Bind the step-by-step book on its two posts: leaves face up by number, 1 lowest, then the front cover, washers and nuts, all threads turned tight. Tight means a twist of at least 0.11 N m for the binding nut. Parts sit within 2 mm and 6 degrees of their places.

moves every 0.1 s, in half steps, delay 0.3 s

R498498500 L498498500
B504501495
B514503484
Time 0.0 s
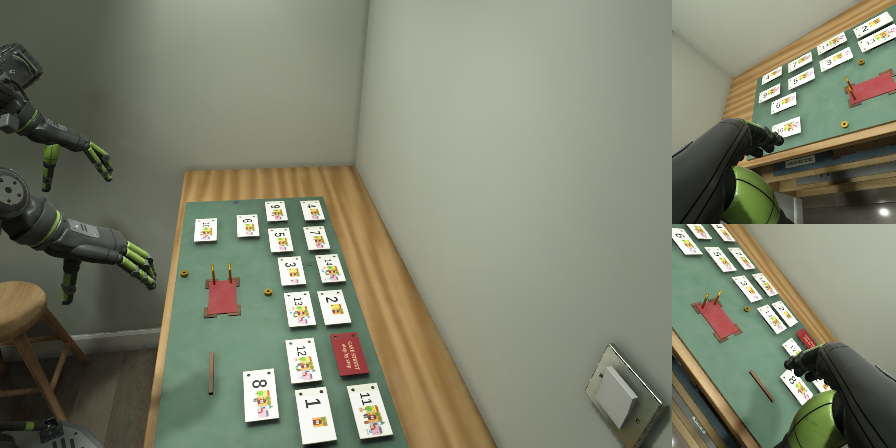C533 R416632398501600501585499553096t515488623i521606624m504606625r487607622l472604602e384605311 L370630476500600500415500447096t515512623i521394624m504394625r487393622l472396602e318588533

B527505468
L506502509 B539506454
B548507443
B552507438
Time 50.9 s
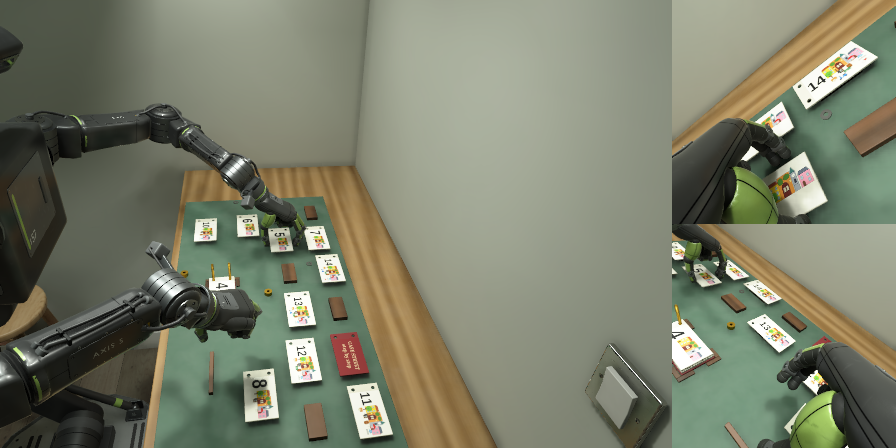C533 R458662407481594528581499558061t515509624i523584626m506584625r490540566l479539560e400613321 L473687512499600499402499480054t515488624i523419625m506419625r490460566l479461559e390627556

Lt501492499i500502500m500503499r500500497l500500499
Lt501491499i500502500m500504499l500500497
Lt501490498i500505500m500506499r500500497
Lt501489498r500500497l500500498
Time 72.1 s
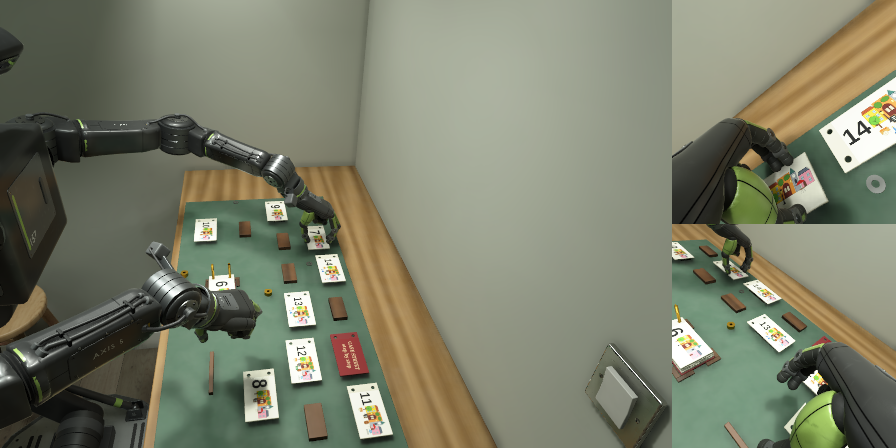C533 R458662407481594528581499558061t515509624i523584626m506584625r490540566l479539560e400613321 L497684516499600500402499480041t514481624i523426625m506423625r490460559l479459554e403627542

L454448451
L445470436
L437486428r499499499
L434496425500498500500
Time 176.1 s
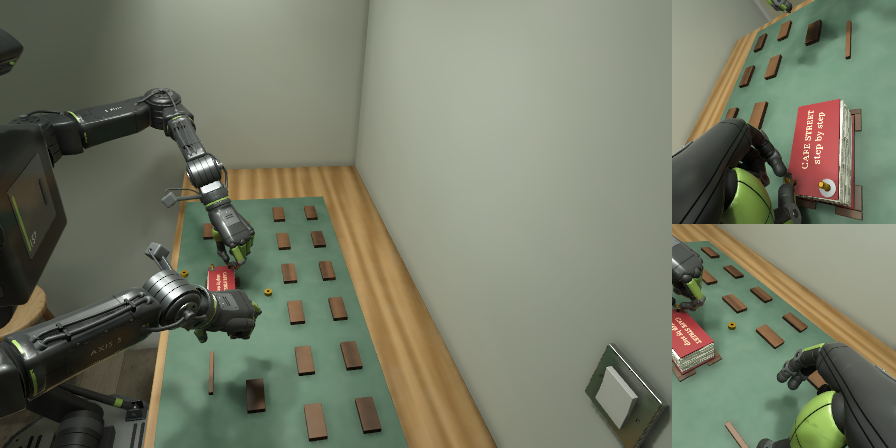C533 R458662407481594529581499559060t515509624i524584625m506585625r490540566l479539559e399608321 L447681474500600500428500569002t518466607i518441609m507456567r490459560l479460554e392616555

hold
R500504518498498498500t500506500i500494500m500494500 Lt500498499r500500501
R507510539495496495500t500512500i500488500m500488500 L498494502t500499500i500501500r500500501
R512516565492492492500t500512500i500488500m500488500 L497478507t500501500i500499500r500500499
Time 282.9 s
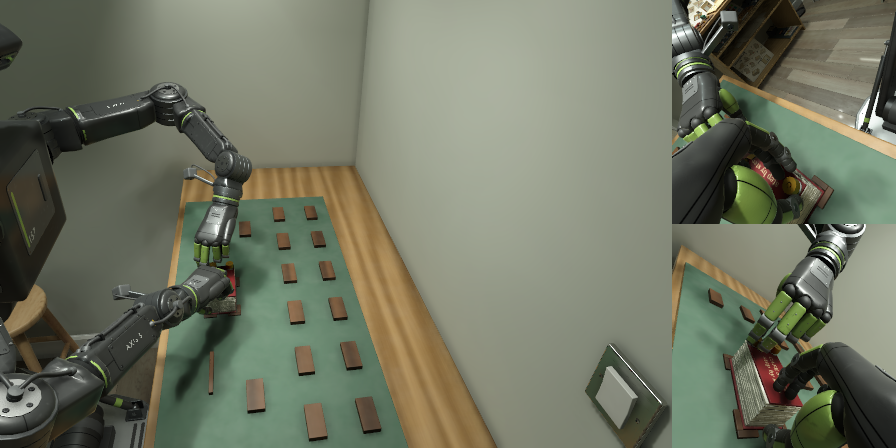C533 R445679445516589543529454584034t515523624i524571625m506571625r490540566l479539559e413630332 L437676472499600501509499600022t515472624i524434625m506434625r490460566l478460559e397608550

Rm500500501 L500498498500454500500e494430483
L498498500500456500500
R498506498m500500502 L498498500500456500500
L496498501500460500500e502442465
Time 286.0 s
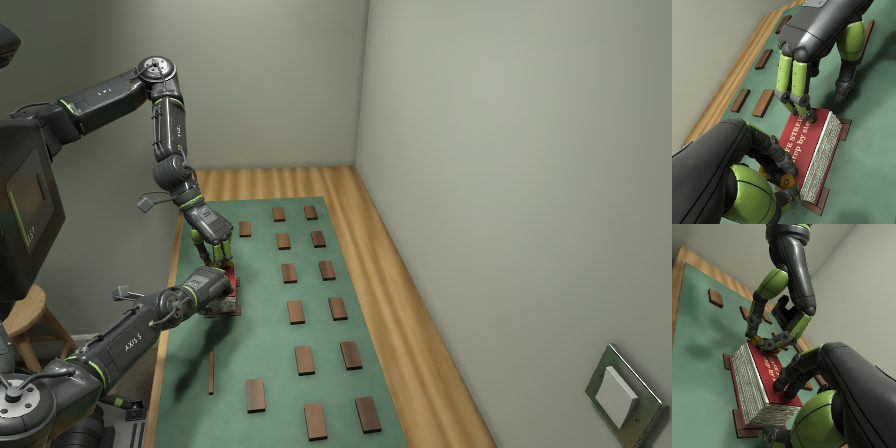C533 R445679444516589544529454584034t515523624i524571625m506571625r490540566l479539559e413630332 L437677472499600500412499548007t515464624i524441624m506442624r490460560l479460554e394595550

L500500500500546500500e492488502
L498500500500550500500t502474488i498512495m500510495r500499499e494488499
L498500500498548500500e499486494
Rm500499502 L500500498498546500500t501475489m500509496r500499499l500499499e501514506
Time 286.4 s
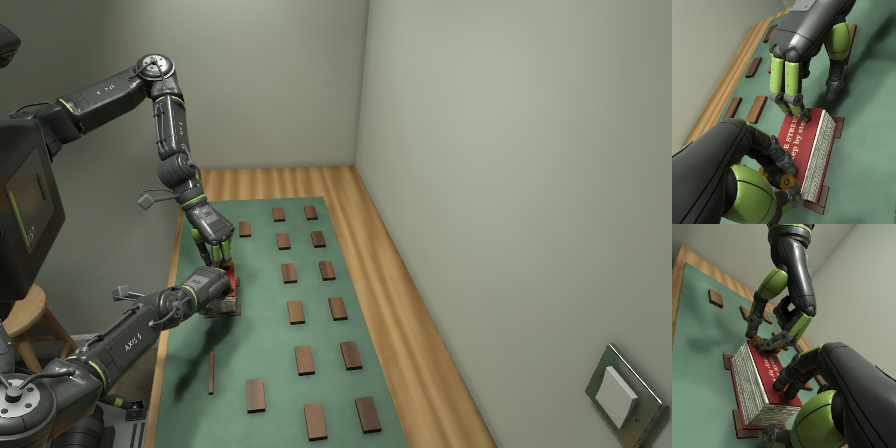C533 R445679445516589544529453584034t515523624i524571625m506571625r490540566l479539559e413630332 L437677472499600501426499567007t516464624i524441625m506443624r490459557l478460552e393593550

L500500498500548500500e501558522
L498500498500554500500e501580524
Rm500500501 L498500498500560500500t500474489r499499500
L498500498498564500500
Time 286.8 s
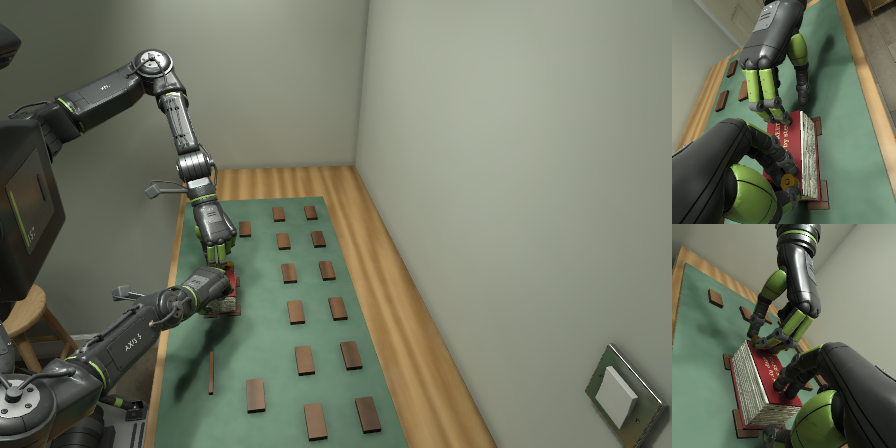C533 R445679444516588544529453584033t515523624i524571625m506570626r490540566l479539559e413630332 L437677472499600501455499589007t516464624i524441624m506443624r490458556l478459551e392597552

Rm500501501 L498500498498568500500
L498500498500570500500e532536470
L496500499500570500500
L495500497500568500500
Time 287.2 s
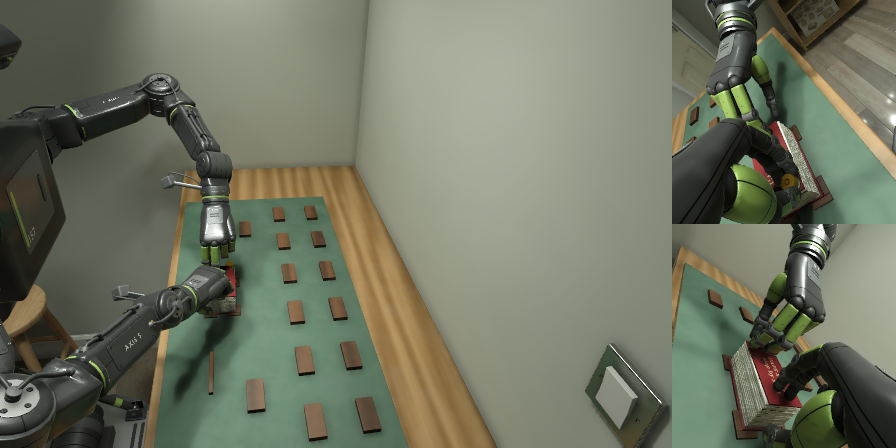C533 R445679445516588544529453584033t515523624i524571625m506570626r490540566l479539559e413630332 L437677472499600500494500600007t516464624i524441624m506443624r490457556l478458551e395611552

Rm500501500 L496500499502568500500e538510449
L496500499502570500500t499475489i497511496
L496500499502570502500m500508496
L496500499500568502500i498511496
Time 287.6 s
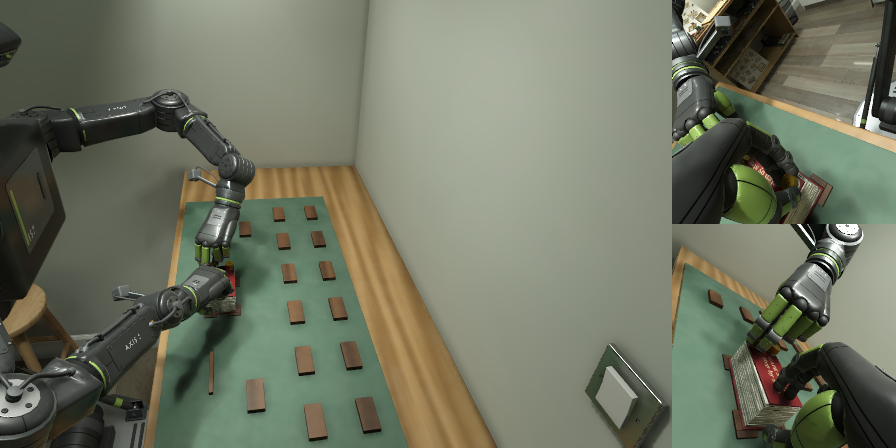C533 R445679445516588544529453584034t515523624i524571625m506570626r490540566l479539559e413630332 L437677472500600500544500590007t516464624i524441624m506443624r490457556l478458551e403615544

L496500501500568500500e531502444
L496500501502570500500e526490443
L496500501504570499500e526488441
L494500501502570500500
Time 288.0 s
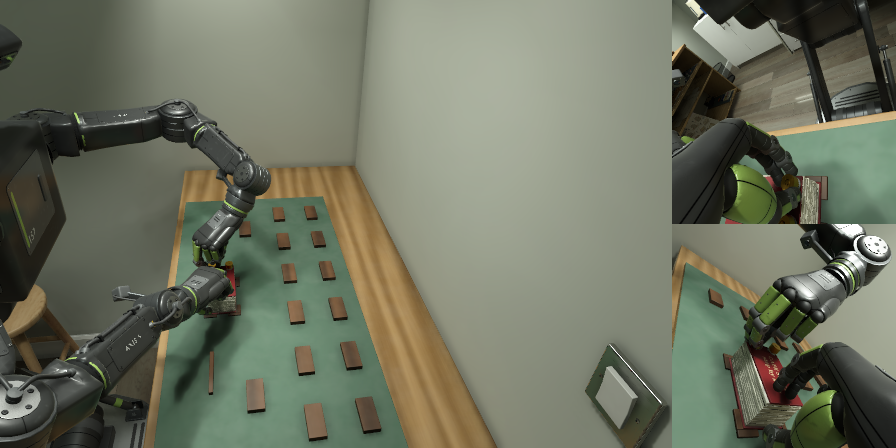C533 R445679444516589544529454584034t515523624i524571625m506571625r490540566l479539559e413630332 L437677472499600500583501556007t516464624i524441625m506443624r490457556l478458551e410616532

Rm500499501 L495500503502568500500t498476490e519494449
L497500503502568500500
L495498503502568500500
L497500503502562500500e510490463
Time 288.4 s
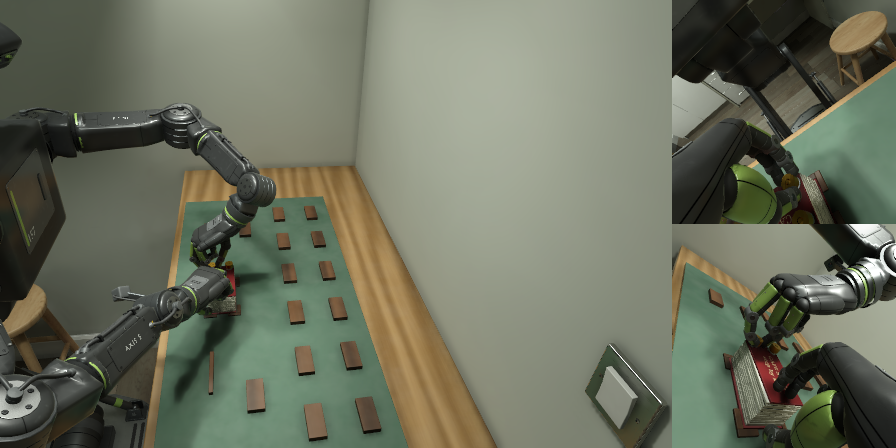C533 R445679444516589544529454584034t515523624i524571625m506572625r490540566l479539559e413630332 L437677472500600500600500508007t516464624i524441625m506443624r490457556l478458551e414614521

Rm500498501 L497500505502556500500
L497498505502544500500
L497498505502530500500
Rm500497501 L497500505502516500500
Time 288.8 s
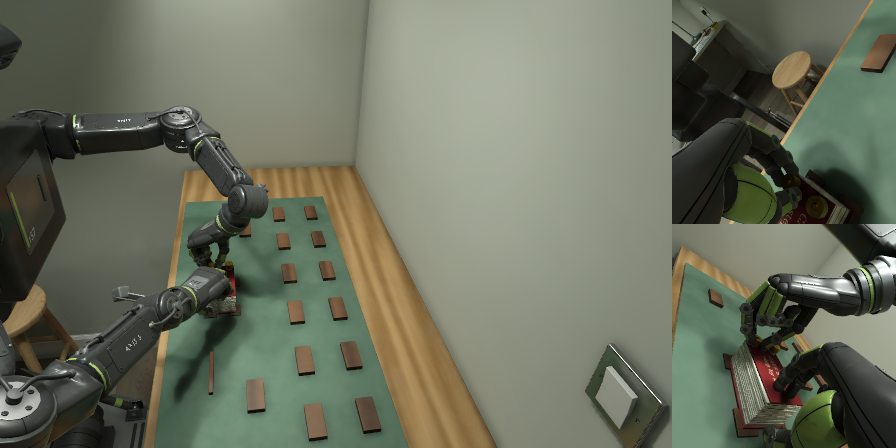C533 R445679444516588544529453584034t515522624i524571625m506572625r490540566l479539559e413630332 L437677471499600500592500461007t516464624i524441625m506443624r490457556l478458551e416612514

Lt497476490m500506497
hold
Rm500498500
Lt497484494i498507497m500504498
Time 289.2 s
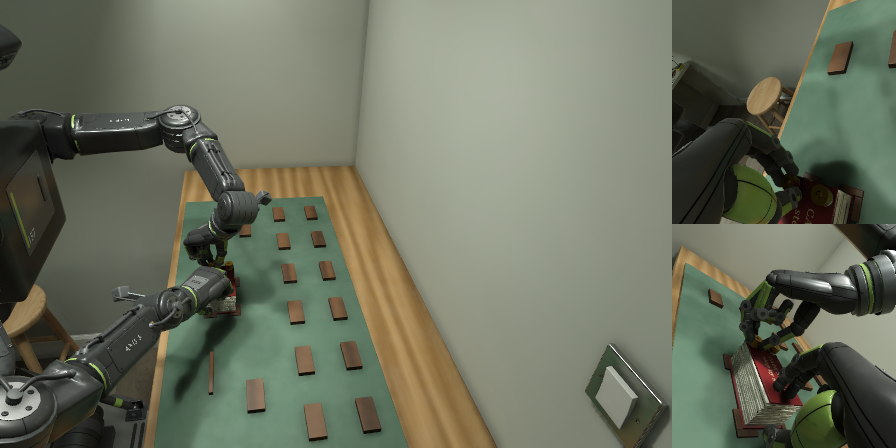C533 R445679444516588544529453584034t515522624i524571625m506572626r490540566l479539559e413630332 L437677471499600500583500444007t516464624i524441625m506443624r490457556l478458551e416612513

Lt500496499i500502500m500501500
Lt501502500i500498500m500499500
Lt500503500i500496500m500497500
Rm500497499 Lt500504500i500495500m500495500
Li500497500
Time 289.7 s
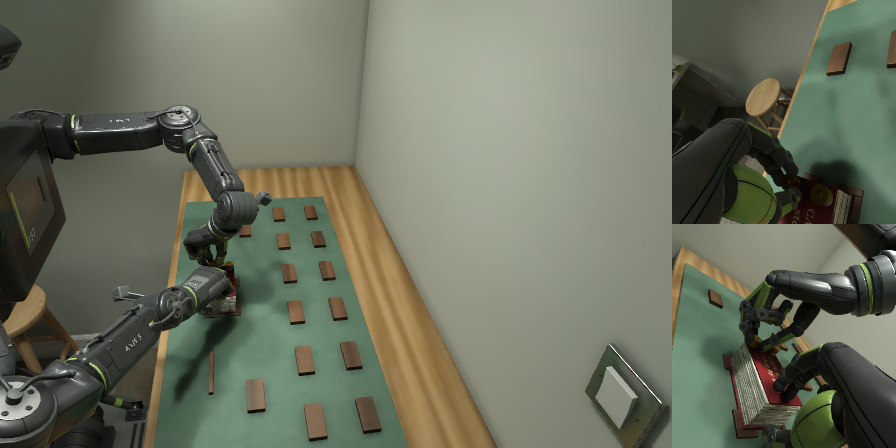C533 R445679444516588544529453584034t515522624i524571625m506571626r490540566l479539559e413630332 L437677471499600500583501444009t516465624i524440625m506442624r490457556l478458551e416612513

Li501500500
Lt500502500i500501500
L498496502500494500500
L498490502500478500500
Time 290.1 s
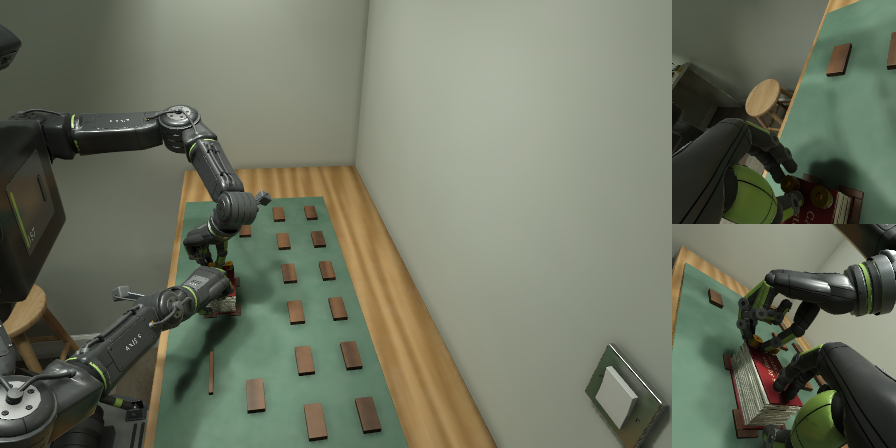C533 R445679445516589544529453584034t515522624i524571625m506571625r490540566l479539559e413630333 L437677472499600500583501444017t516469624i524436625m506438624r490457556l478458551e416612513

L498488502500458500500t500502500i500499500m500499500r500501502l500501503
L498492500500438500500t499501500m500498501r500502506e495500522
L498496500500424500500i499499500r500501505l501502506
L500496502500410498500l501501503
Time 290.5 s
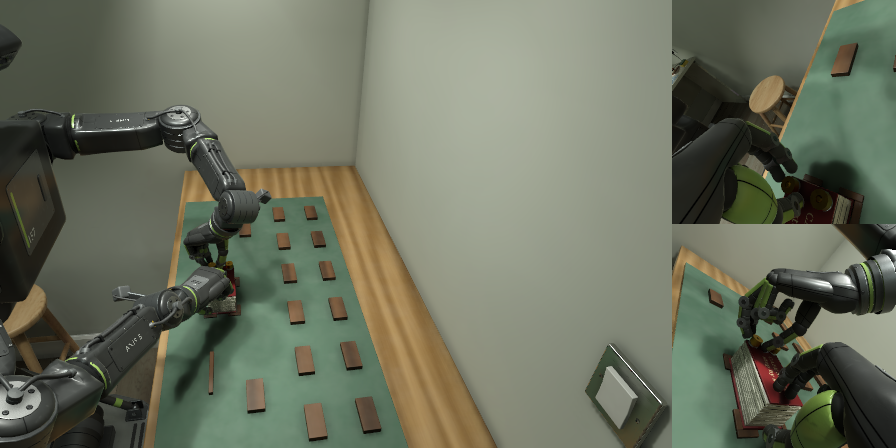C533 R445679444516589544529453584034t515522624i524571625m506571625r490540566l479539559e413630333 L437676472499600501589501454018t516471624i524437625m506437624r490457556l478458551e416613515

Rm501497500 L498498502500404498500i499499500m500499500r500500502e481510562
L497498503500402500500r500500502l500500502
Rm500496501 L496500501500402500500m500499500e464496576
L498500502500400500500r500500502
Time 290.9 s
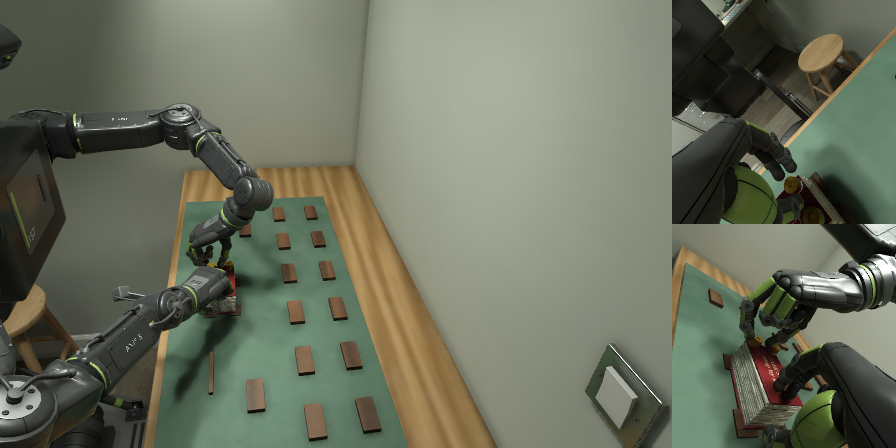C533 R445679444516589544529453584034t515522624i524571625m506571625r490540566l479539559e413630333 L437675472500600501599500514021t515471624i524436625m506436625r490459562l478460556e413614525

L498496502498400500500r500500502l501500502e452492578
Rm500497500 L498496502498400498500
L498498502500402498500r500501501e448470563
L496500501500406500500r500501501
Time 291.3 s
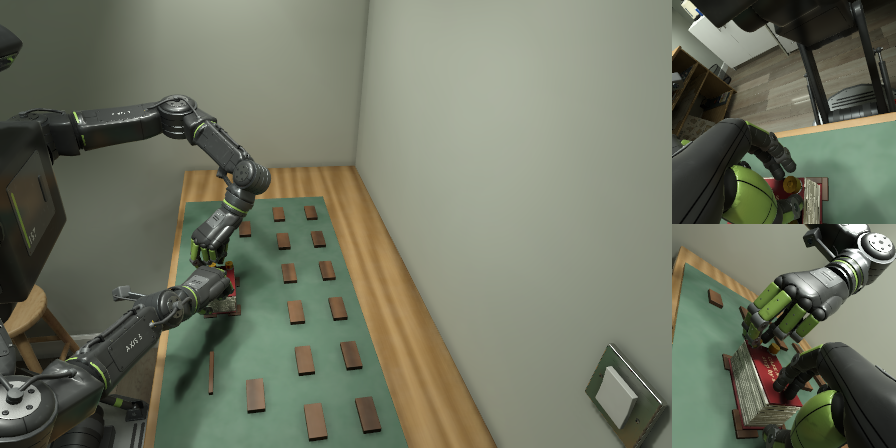C533 R445679444516588544529453584034t515522624i524571625m507571626r490540566l479539559e413630332 L437676472499600502563499578022t515472624i523435625m506435625r490459564l478461558e404613542

L498498500500410500500
L498498498500430498500e478448511
L498496498500448498500e489436494
Rm500498500 L498498500500456500500e496430480
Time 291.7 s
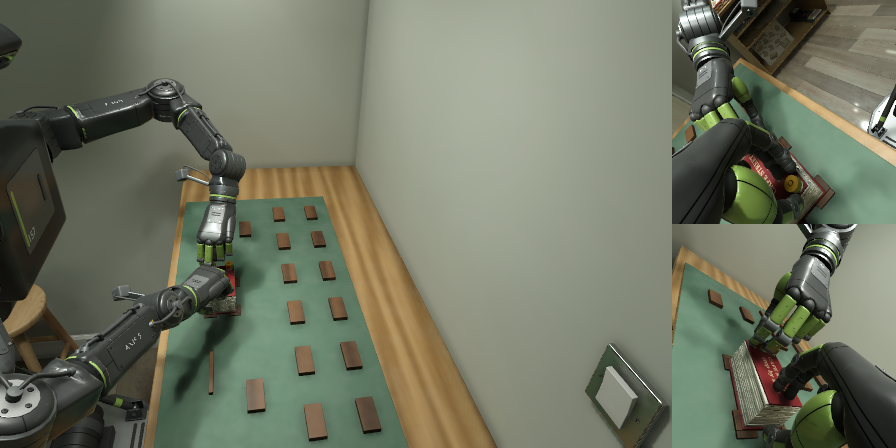C533 R445679445516588544529453584034t515522624i524571625m507570625r490540566l479539559e413630332 L437676472498600501494499600022t515472624i523435625m506435625r490460566l479461559e394605553

L500498500500458500500
L498498500500458500500e500446473
L496500501498458500500e500480490
L498500500498458500500e499520513
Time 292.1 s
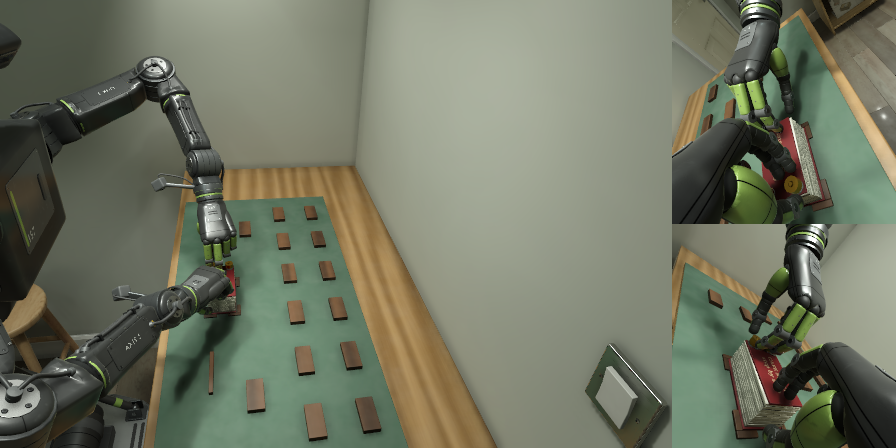C533 R445679445516588544529453584034t515522624i524571625m507571625r490540566l479539559e413630332 L437676472499600501455499589022t515472624i523435625m506435625r490460566l479461559e392590549

L500500500500460500500e501550522
L500502502500458500500e503560522
L498504502500456500500
Rm499498500 L500502502500464498500
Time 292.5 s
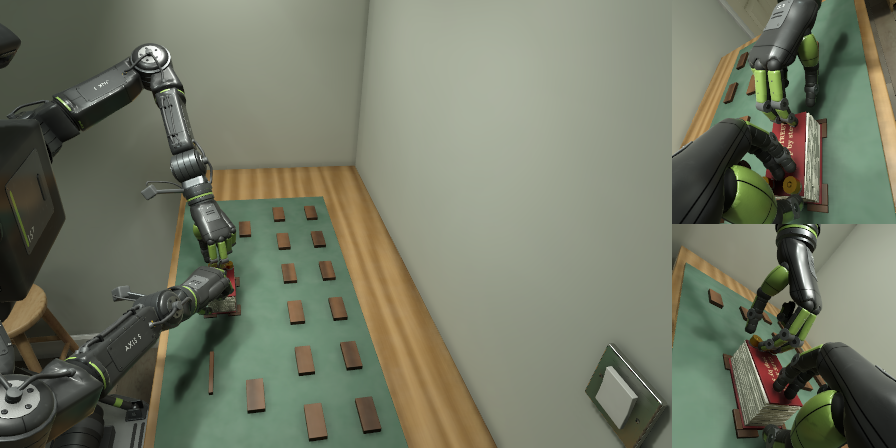C533 R445679444516588544529453584034t515522624i524571625m507571625r490540566l479539559e413630332 L437676472499600500430499571022t515472624i523435625m506435625r490460566l479461559e392592550

L500500498500480498500
hold
hold
Rm500497500
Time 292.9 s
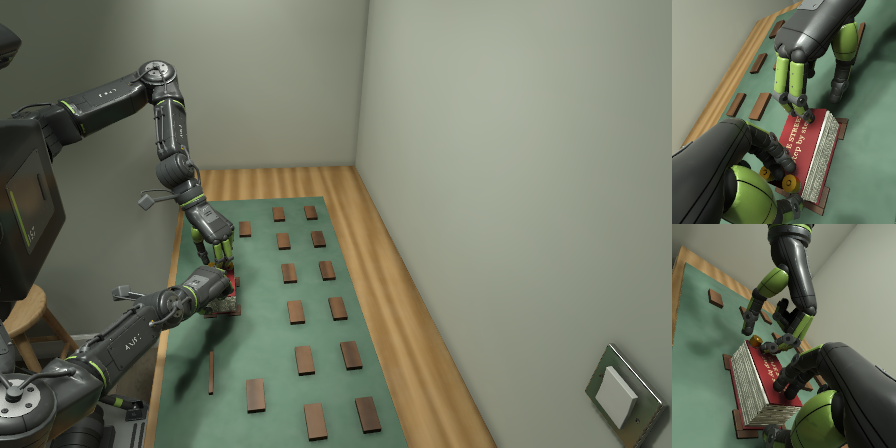C533 R445679445516589544529453584034t515522624i524571625m506571625r490540566l479539559e413630332 L437677472499600500413500549022t515472624i523435625m506435625r490460566l479461559e394599552

Lt500496500i500509500m500504500
hold
Lt500496500i500504500m500504500
Rm501497500 Lt500496500m500504500
Lt500501500m500504500
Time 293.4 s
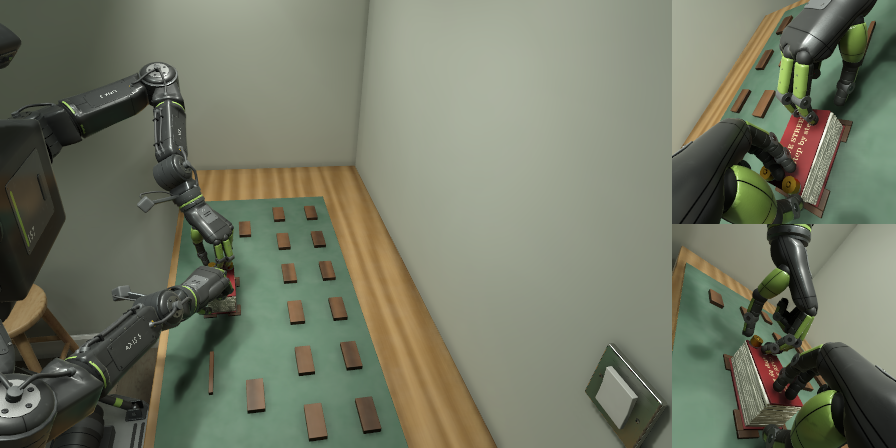C533 R445679445516589544529454584034t515522624i524571625m506571625r490540566l479539559e413630333 L437677472499600500412500548017t515470624i524439625m506436625r490460566l479461559e394599551

Lt500496499i500502500m500501500
L498500502500506500500t501485495i499507498m500504497r500500498l500500498
L498502500500516500500t502476491i498512496m499509495r500500497
L498502500500528500500t503473489i498513495m499510495l501500497
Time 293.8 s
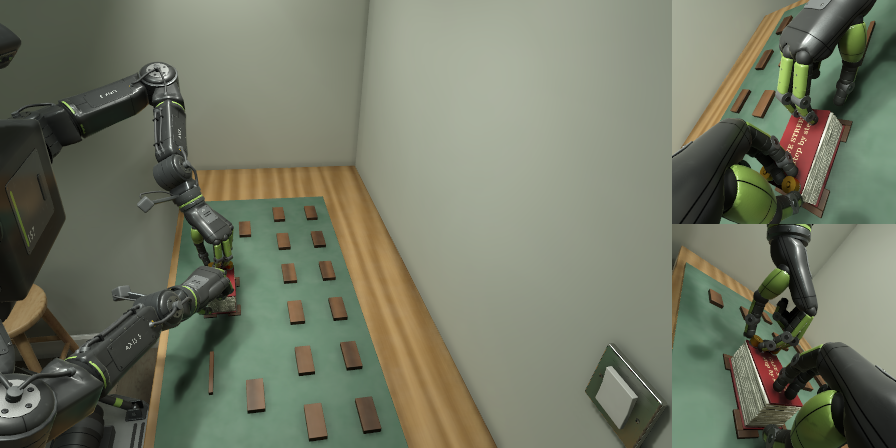C533 R445679445516589544529454584034t515522624i524571625m507571625r490540566l479539559e413630333 L437677472499600500412499548013t515469625i524440625m506441625r490460566l479461559e394599551

L498500500500538500500t503472487i497514494m499510495r500500497
L498500500500544500500i497514494r500500497l501499498
Rm500497501 L498500500500548500500i497515494l500500498
L500498500500548500500t500474488i497516493m501509496r500500497l500500498e501494496
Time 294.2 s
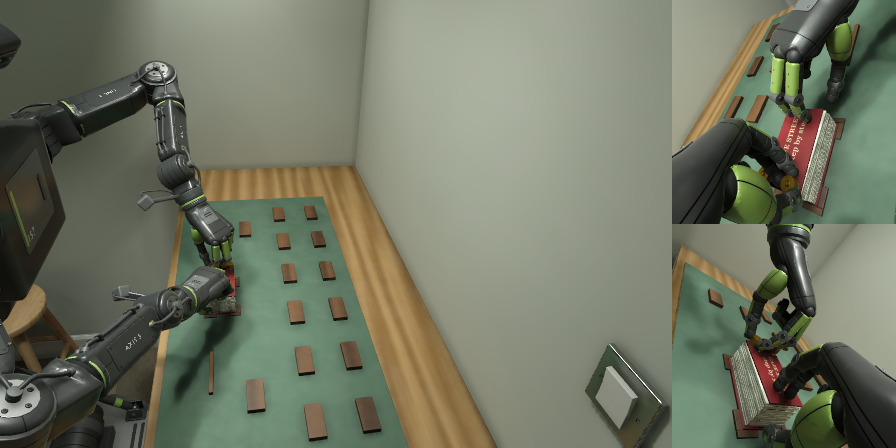C533 R445679445516589544529454584034t515522624i524571625m507571625r490540566l479539559e413630333 L437677472499600500421499561007t516465623i524442625m505443623r490460563l479461557e392597552

L500498500500548500500e500532510
L498498498500546500500t496474488i497518492m501507497r500499497l500499498
Rm499498500 L496498499500540500500
L496498499500532500500t492475488m500505497r500499498l500499498
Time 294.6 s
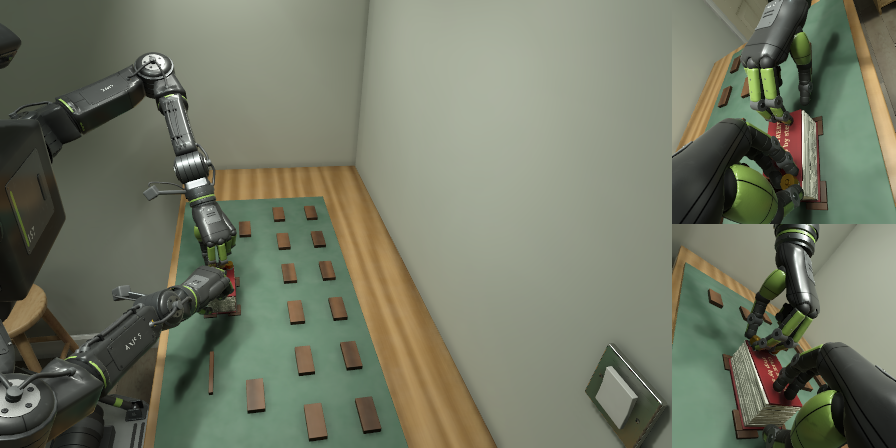C533 R445679445516588544529453584034t515522624i524571625m507571625r490540566l479539559e413630332 L437677472499600501447499585006t521464623i523440625m505445623r490460560l479460554e392597552

L498498498500520498500t491476489i497514494m500508496r500499498
Rm500498500 Li497510496m500511495l500499499
hold
L500498500500500500500t492477489r500498499
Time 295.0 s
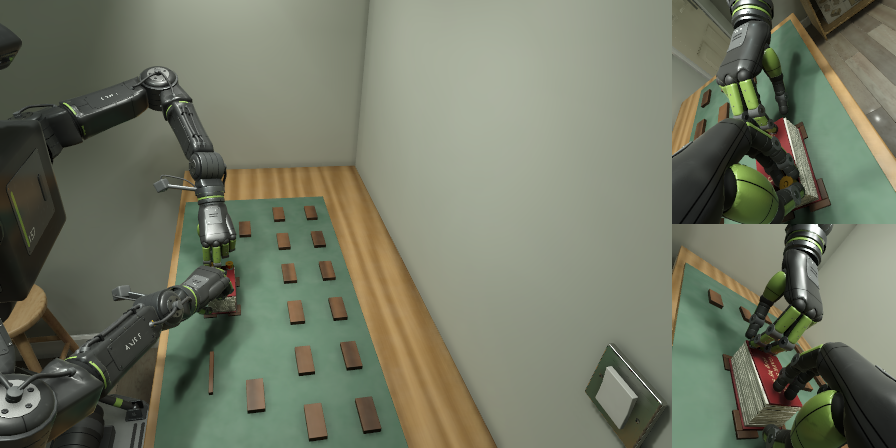C533 R445679445516588544529453584034t515522624i524571625m506571625r490540566l479539559e413630332 L437677472499600501471499596004t521463623i524445624m506442624r490459557l478459552e393604554

hold
L500498502500508500500t492477490
L502498502500518500500
L502498502500526500500
